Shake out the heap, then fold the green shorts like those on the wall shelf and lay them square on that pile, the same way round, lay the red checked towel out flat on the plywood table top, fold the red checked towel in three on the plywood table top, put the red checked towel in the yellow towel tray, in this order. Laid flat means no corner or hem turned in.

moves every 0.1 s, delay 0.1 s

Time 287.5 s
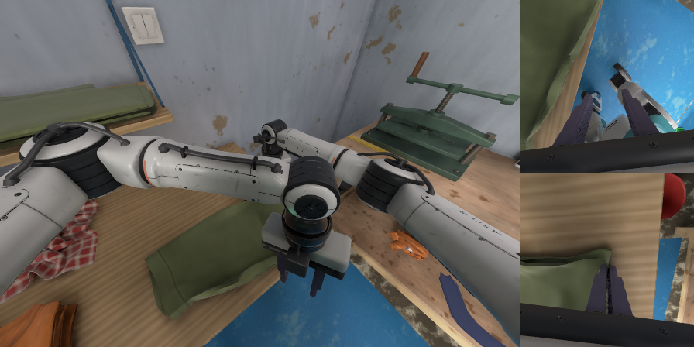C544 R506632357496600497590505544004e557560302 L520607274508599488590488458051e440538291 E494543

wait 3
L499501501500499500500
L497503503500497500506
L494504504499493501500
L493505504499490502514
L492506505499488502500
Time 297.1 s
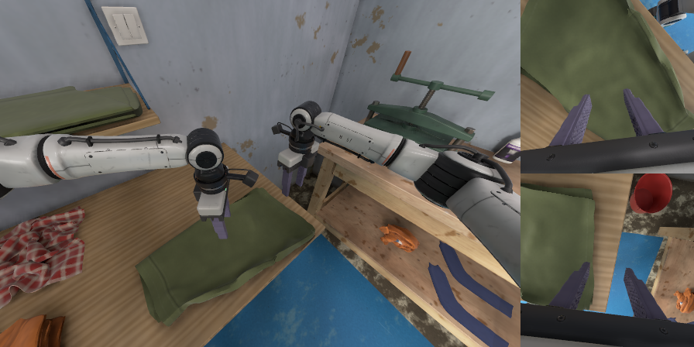C544 R527616349500600500575500566060e581554301 L474615312500600501502501400057e404536281 E494543

R501500499 B500500438
R500500499 B500500442
B500500451
B500500466
R499500500 B500500484
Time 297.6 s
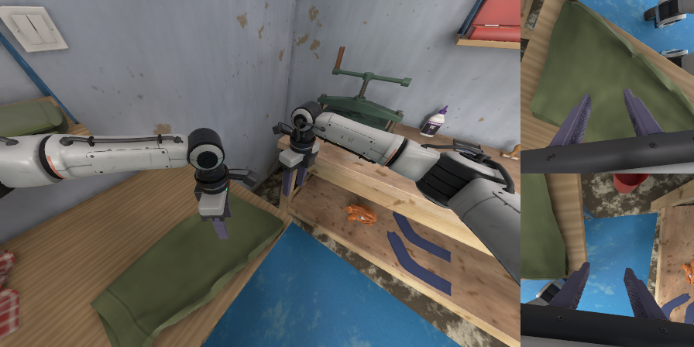C544 R527616349500600500575500566060e582554301 L474615312500600501502501400057e404536281 E494543

R498500500 L498500500
hold
hold
hold
R498501498 L499501505500501500500
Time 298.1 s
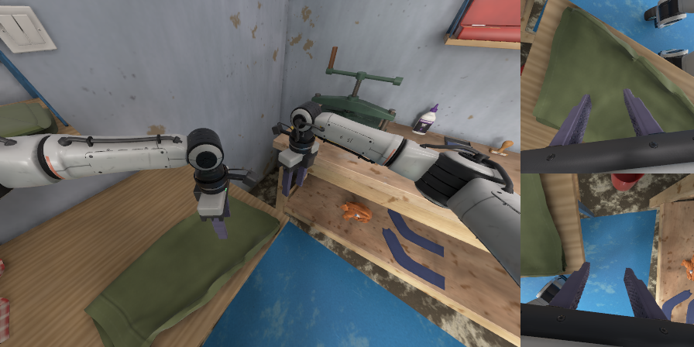C544 R527616349500600500575500566060e583554300 L474615312500600501502501400057e405536283 E494543

R495501495500499500500 L497501510500503500500
R493502492499498501500 L497502515499506500500
R493502491499498501500 L496502519498509500503
R491503489499498501500 L495503524498511501500
R489503488498497501500 L494503527499512501504
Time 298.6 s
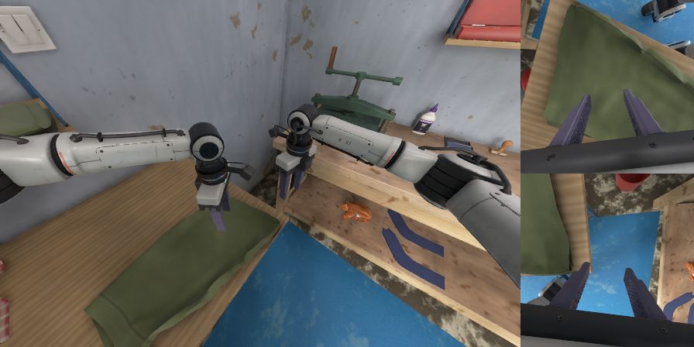C544 R524617346499600499574501568060e583555299 L472615319500600498492498400057e407537283 E494543

R488503487498497501500 L494503529499512500500
R488503486499497501500 L493503530499513500503
R488503486499497501500 L493504530499513501500
R488504486498497501500 L494504530499513501500
R487505486498497501500 L494505529499513500500e520502506
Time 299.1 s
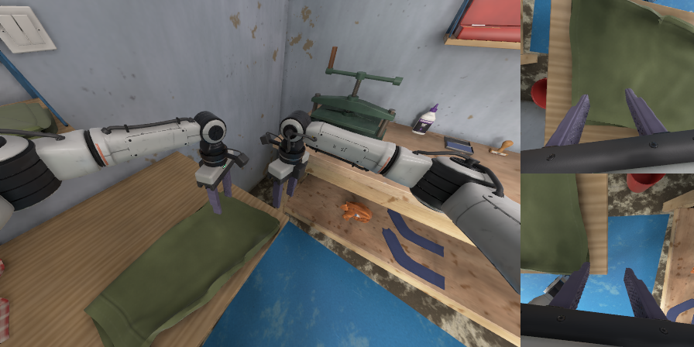C544 R517618338497600497570504572060e582557299 L468617335498600495468495405063e414540287 E494543

R487506487498497501500 L493507528499512500503
R487509488498497501500 L494510526499511501500
R488513489498498501500 L496515522499510501500
R490517490498498501500 L497520518499509501500
R490520492498497502500 L498523514499508501500
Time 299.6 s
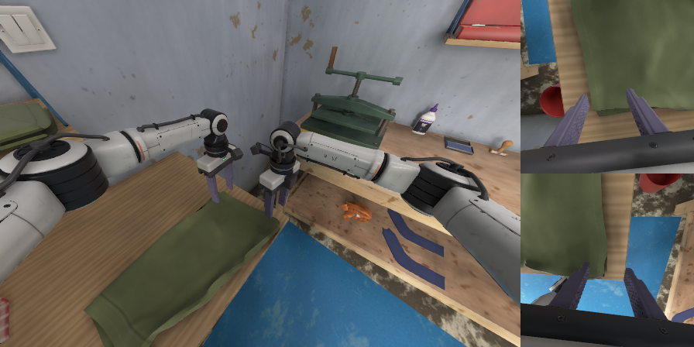C544 R511624331496600493566508575060e579560299 L465623349496600492449491415066e428544290 E494543

R492520495 L499522510500505501500
R495518497 L500519507
R498515498 L499515504501501500500
R499512499 L500511502
L500507501
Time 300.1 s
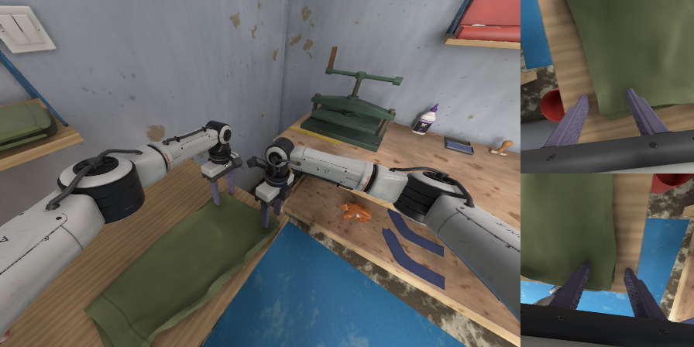C544 R508633329495599491564510576060e577565298 L464633353495599491443490418066e440551290 E494543

R500502500
hold
hold
R500504500 L500504501499500500500
R500505500499500500493 L500506500499500500491
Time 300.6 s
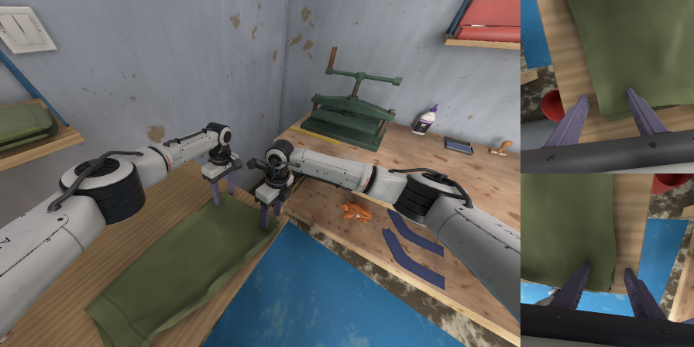C543 R508634329495600492564509576060e577565299 L464634353495600492443490418065e440552291 E494543

R499505499 L499506499
R498505498498500500484 L498506498499500500482
R497505496 L496505495
R495504493498499501490 L495505494499499501490
R495504492 L495505493
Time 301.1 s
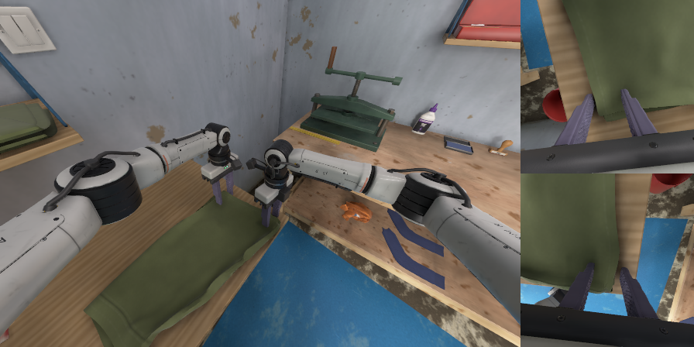C543 R507634329495600492564509576037e576565298 L464634353495600492443491418039e439552290 E494543

R496504494499499501491 L494504494498500501490
R497504495 L495504494
R498504497499500500491 L496504496499500500491
R498504496 L496504496
R499504496499500499491 L496505496499499500490
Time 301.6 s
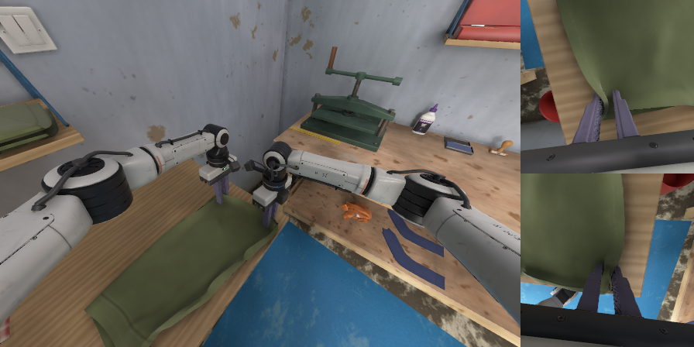C543 R506634327494599492564510576018e576566298 L462634351495600492443490419019e435551290 E494543

R498504496 L496505495
R498505497500500500495 L497505496500500500495
R498505496500500500495 L496505496500500500495
R499505496 L496505495
L496505496
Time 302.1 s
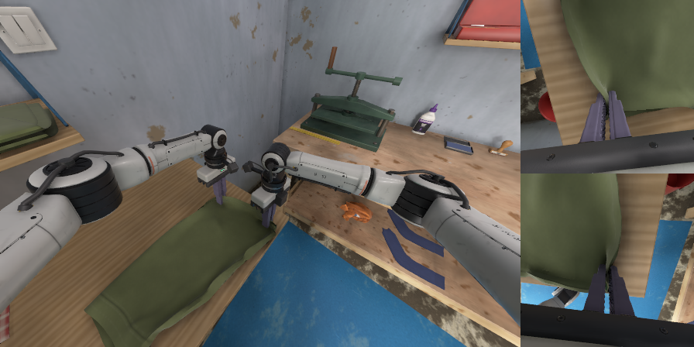C543 R505634325494599492564510576007e576566298 L461634349495600492443491418007e431551290 E494543

hold
hold
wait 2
R500501497 L497502497
R499497495499500499500 L496498496499499501500e494494499
R498492493500500498500 L495493494500498500500
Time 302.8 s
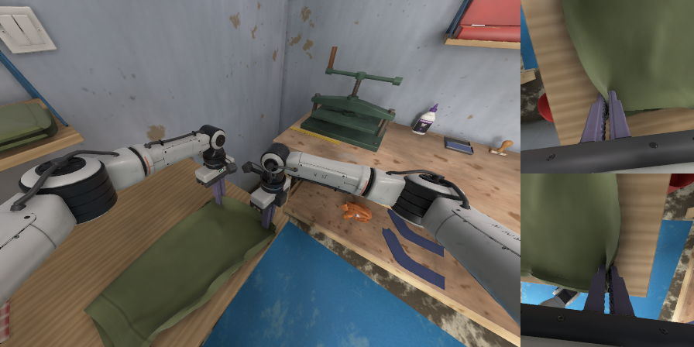C543 R504634324494599491564510576007e576566298 L461633348495600491443490418006e429551290 E494543

R497486491 L495487492500497500500
R496482489501500499500 L494483490501498500490
R495481488502500499500 L493481489502499500500
R493480487502500499500 L492480488503499501500
R492480487502500499500 L491479486502500501500
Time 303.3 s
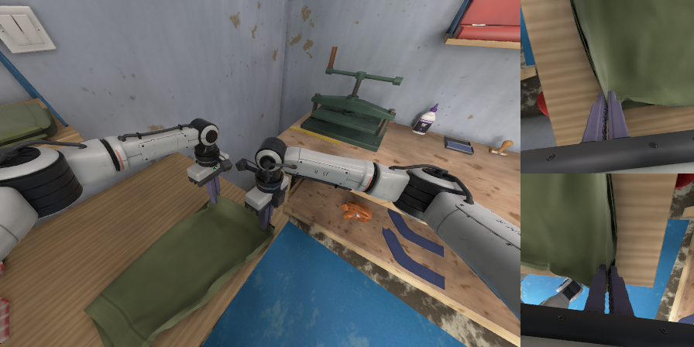C544 R502625319496600494564507577006e576563299 L458625343495600494446493416004e418545288 E494543

R492480486502500499500 L491479486502500500500
R492480486502500499500 L490480486502500500500e477485491
R491481485501500499500e496496502 L490480485502500500500e479484490
R491481485501500499500e492491504 L491480485503500500500
R491481485e492483506 L491481485
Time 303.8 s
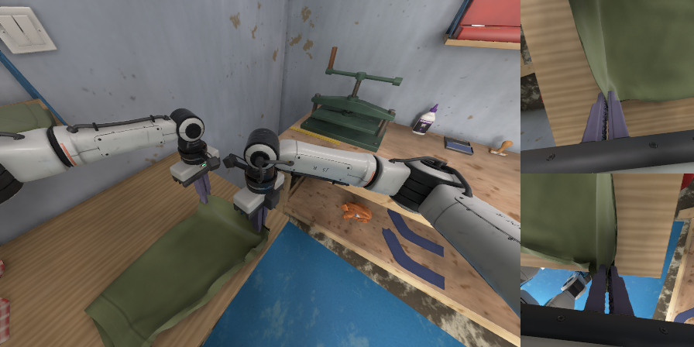C544 R497614311497600498564503577006e573559301 L453615335495600500446498416004e405537283 E494543

R491481485501500499500e491481506 L490481485502500500500
R491482484e491481505 L490482484503500500500
R491482484e491480504 L490482484503500500500
R491483484501500500500e490484503 L490482484502500500500
R491484483e490487503 L490483483502500501500
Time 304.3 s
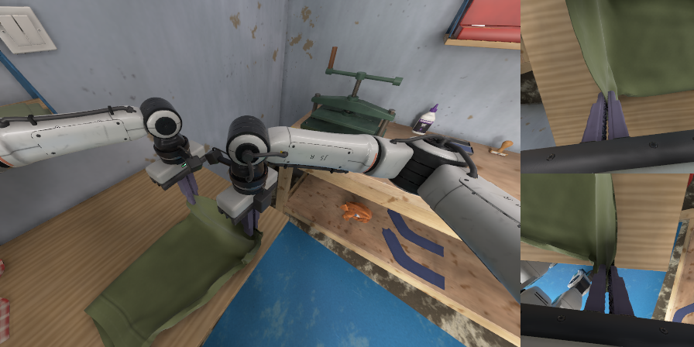C544 R493604303498600500564501577006e569550304 L448605327496600506446503416004e394532276 E494543

R491484483e489485502 L490484483502500501500
R490484483e489481502 L490485484502500500500
R491486485e492483502 L491487486503500500500
R493490487 L492490487
R494491490 L494490491501500501500
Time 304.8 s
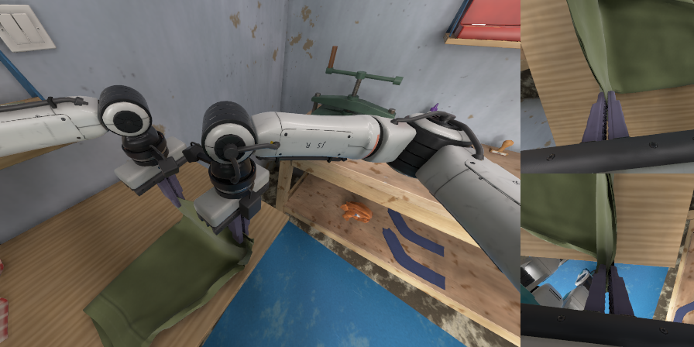C543 R488596294498600501564500577006e563540305 L444596319495599511446506416004e386528268 E494543

R496493493 L496493493
R498497496 L498497496
R500499499500500500500
L500500500
hold
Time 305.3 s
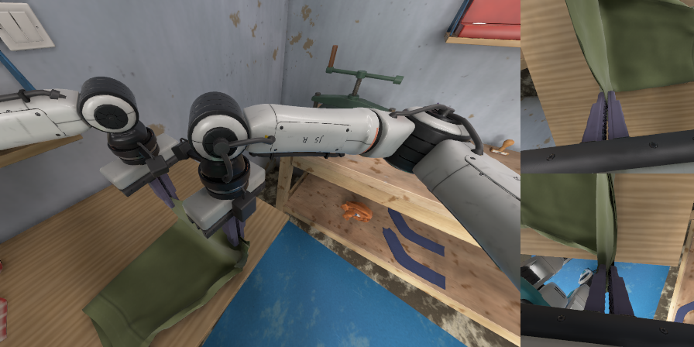C544 R486592291498600501564501577006e560537305 L442593315495599511446507416004e384526265 E494543

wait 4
L500500501 B500500501
R501500501 L501500502 B499500503
R501500502500501500500 L502500503 B498500506
R502500502 L502500503501501500500 B498500508
R503500502500501500500 L503500504 B498500509
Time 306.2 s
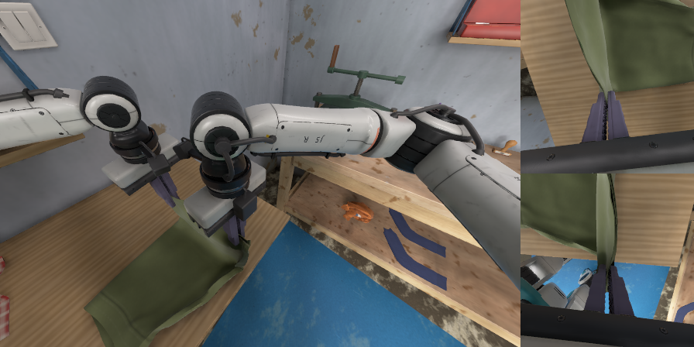C544 R486592292498600501564501577006e561538305 L442593316494599511446506416004e384526266 E494543

R504500503500501500500 L505500506500502500500 B497500511
R505500504500502500500 L507499508500502500500 B497500513
R506500505500502500500 L508499508500502500500 B496500515
R507500505500503500500 L509500509500502500500 B496500516
R508500505500503500500 L510500510500503500500 B495500518
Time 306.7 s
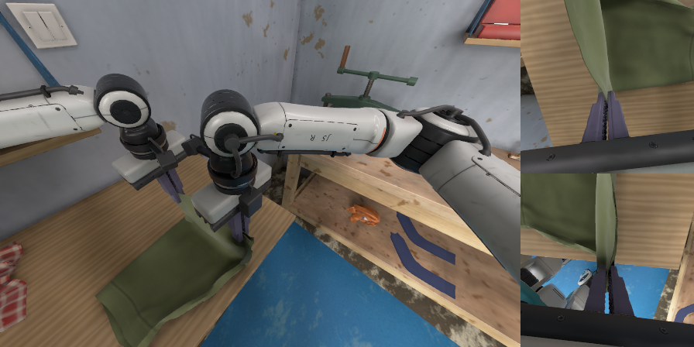C544 R489592294497600501567501575006e564538305 L445592320495599512443507418004e387526269 E494543

R509500506500503499500 L512500511501503500500 B495500519
R510500507500503499500 L513500511501503500500 B495500521
R511499507500504500500 L514500512501504500500 B494500522
R512500507500504500500 L515500513500504500500 B494500522
R513500506500504500500 L517499513500504500500 B494500523
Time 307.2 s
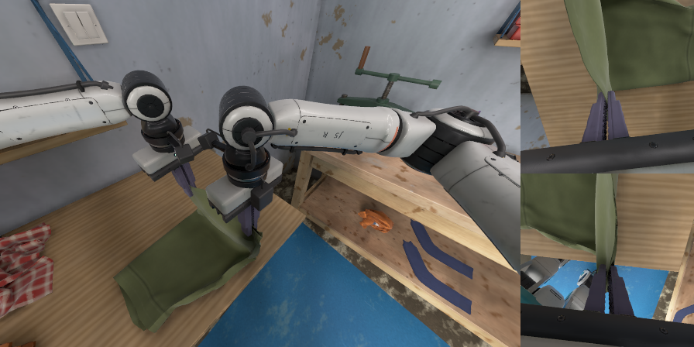C544 R494592297498600501571501570006e569538304 L452593325496599512438507422004e394526274 E494543

R514500506500504500500 L518499513501504500500 B494500523
R514500506500505500500 L518500513501505500500 B494500524
R514500506500505499500 L519500513501505500500e518497510 B494500524
R514500506500504499500 L519500513500504499500 B494499524
R515500506500504500500 L520499512500504500500 B494499523
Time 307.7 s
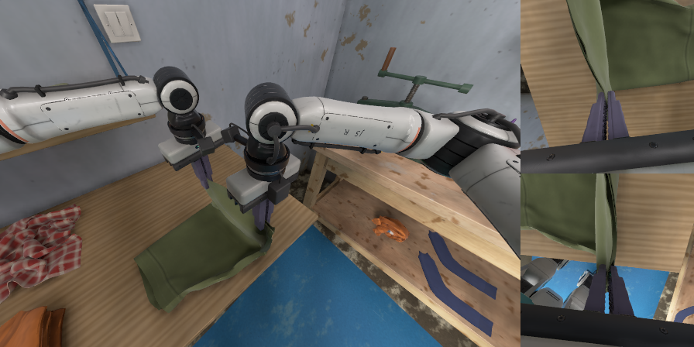C544 R501592301498600502577501564006e577539303 L462593333497599512431507428004e403526281 E494543

R515500506500505500500 L520499511501505500500 B494500522
R514500505500505500500 L519500511501505500500 B494500522
R513499504500504500500 L518500510501504500500 B494500521
R513500504500504499500 L519500510500504500500 B495500520
R514500503499504499500 L519500509500504500500 B495500519
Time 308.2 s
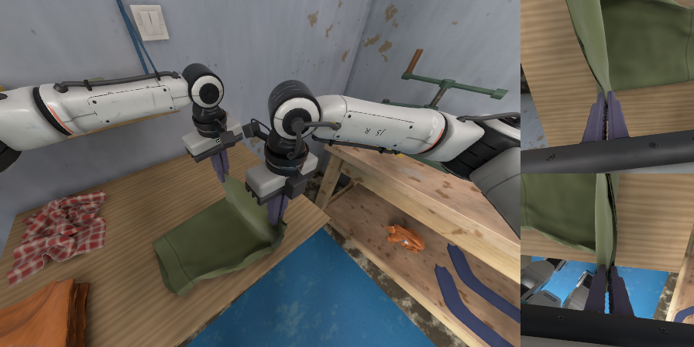C544 R509592304497600502582501557006e585539301 L473593339498599513426507434004e414527285 E494543

R513500503499504500500 L517500508501504500500 B496500518
R512500502500504500500 L516500507501504500500 B496500516
R511500501500504500500 L516499506500503500500 B496500514
R511500501500503500500 L515500505500503500500 B497500512
R510500501500503500500 L513500504501503500500 B497500510
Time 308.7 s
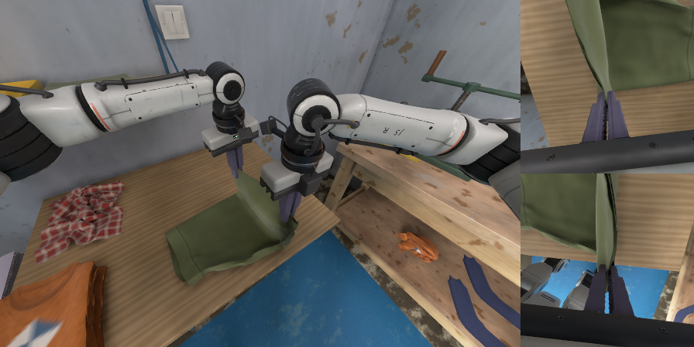C544 R516592305498600501586501551006e591539298 L482593343499599512421506439004e424528289 E494543

R508500501 L511500504501502500500 B498500508
R507500500500502499500 L510499503500502500500e509496500 B498500507
R506500500500502499500 L508500502 B499500505
R505500500 L506500502501501500500
R504500499500501500500 L505500501
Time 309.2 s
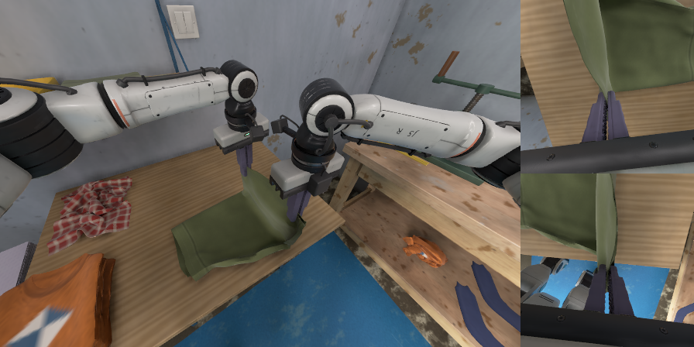C544 R520592306498600502588501547006e594539297 L488592345499599512418506443004e430527290 E494543

R503500499 L505500501500501500500
R502500499
hold
hold
L500500500
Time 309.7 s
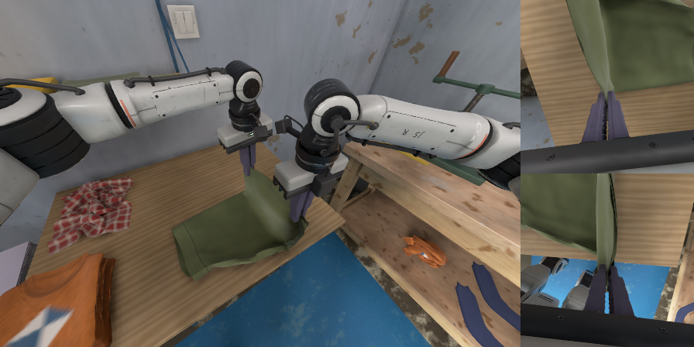C544 R521592306498600502589501546006e596539296 L490593345499599513418507444004e431527290 E494543

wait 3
R497502498 L497502498
R493504495 L494504495501500498500
R489506493500499499500 L490506493502500497500e476501497
R486508491500498498500 L488507492502499496500e474500496
R484510489500498498500 L486510490502499494500
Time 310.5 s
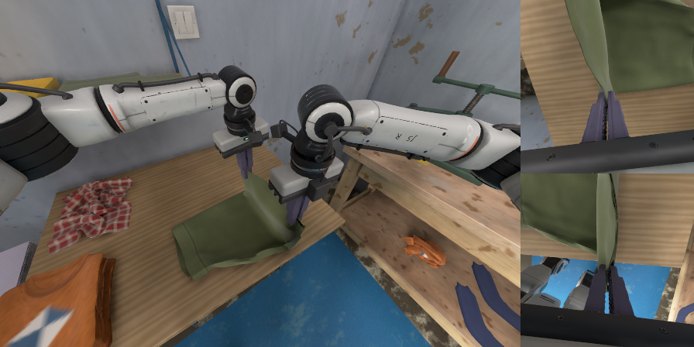C544 R518595304499600502588500547006e593541297 L487595343502599515418509444004e426529289 E494543

R482512488500498498500 L484513489503499494500
R481513488500498498500 L484512488503499494500
R482514488500498498500 L484513487502499494500
R483515488 L484515488502500494500
R483516488 L483516488501500494500
